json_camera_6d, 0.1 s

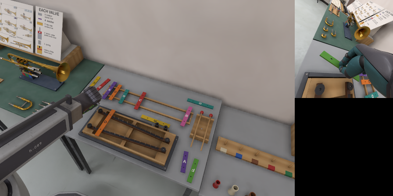R -342 63 1115, -6 66 75, -66 -59 46, 1, tips 15 38 121, 23 48 119, 6 60 124, -8 29 65, -17 31 57. Base. Camera 1000, 1 -65 -76
{"arm": {"position": [-0.342, 0.063, 1.115], "rotation": [-0.746, 0.470, -0.472, -0.663, -0.590, 0.461], "gripper": 0.001, "thumb": [0.015, 0.038, 0.121], "index": [0.023, 0.048, 0.119], "middle": [0.006, 0.060, 0.124], "ring": [-0.008, 0.029, 0.065], "little": [-0.017, 0.031, 0.057]}, "base": [0.000, 0.000, 0.000]}

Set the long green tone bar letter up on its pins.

{"arm": {"position": [-0.318, 0.062, 1.116], "rotation": [-0.918, 0.266, -0.295, -0.392, -0.721, 0.572], "gripper": 0.000, "thumb": [0.017, 0.050, 0.116], "index": [0.023, 0.048, 0.119], "middle": [0.006, 0.052, 0.120], "ring": [-0.009, 0.029, 0.063], "little": [-0.016, 0.031, 0.057]}, "base": [0.000, 0.000, -0.001]}
